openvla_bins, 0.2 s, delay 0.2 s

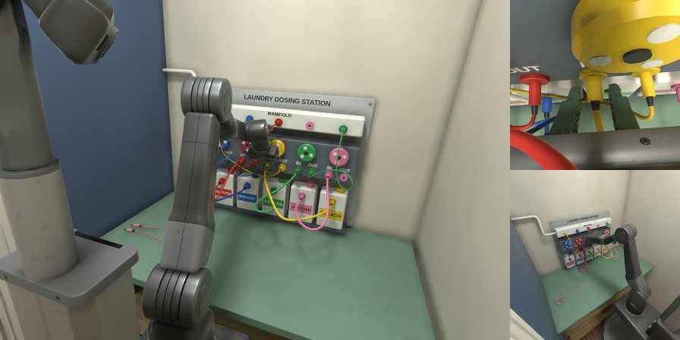R 51 -17 1191, 18 54 82, 94 16 -31, 30. Base. Camera 663, 4 -94 -35

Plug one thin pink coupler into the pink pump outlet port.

123 120 110 128 128 128 59 128 128 128
